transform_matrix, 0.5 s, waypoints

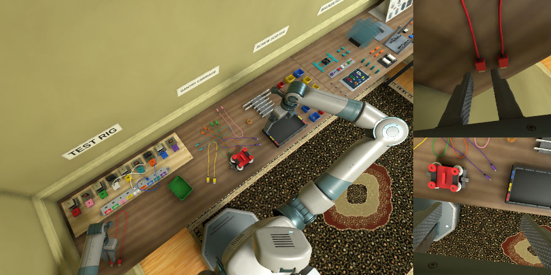R 438 -459 404, 0 0 -100, 0 -100 0, 128. L 427 637 52, -44 34 -83, -61 -80 0, 30. Base. Camera 245 124 1353, 32 -24 -92, -59 -81 0
right matrix: 1.000 0.002 -0.003 0.438 0.002 -1.000 0.000 -0.459 -0.003 0.000 -1.000 0.404; gripper: 0.128
left matrix: 0.661 -0.606 -0.443 0.427 -0.503 -0.795 0.337 0.637 -0.557 0.000 -0.831 0.052; gripper: 0.030
base: 0.000 0.000 0.000

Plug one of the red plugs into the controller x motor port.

right matrix: 1.000 0.002 -0.003 0.438 0.002 -1.000 0.000 -0.459 -0.003 0.000 -1.000 0.403
left matrix: 0.680 -0.571 -0.460 0.421 -0.475 -0.821 0.318 0.644 -0.559 0.002 -0.829 0.022
